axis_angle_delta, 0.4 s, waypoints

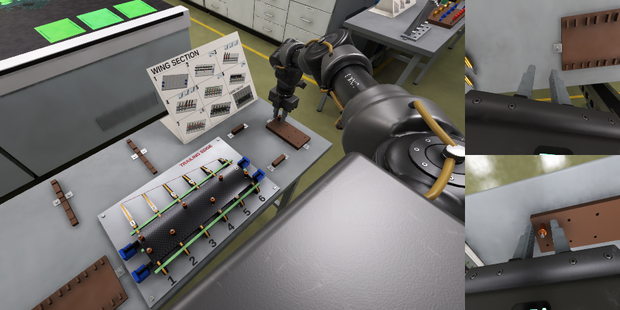R 529 -643 873, 0 0 -100, -100 -6 0, 28. L 371 448 973, 0 0 -100, -29 -96 0, 26. Base. Camera 109 -47 1520, 48 -39 -79, -63 -78 0

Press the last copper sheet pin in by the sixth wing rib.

right position: 0.0 0.0 0.0; rotation: 0.70 -0.68 -0.23 0.4; gripper: 0.0
left position: -0.1 0.1 0.0; rotation: 0.80 0.54 -0.27 0.2
base: 0.0 0.0 0.0
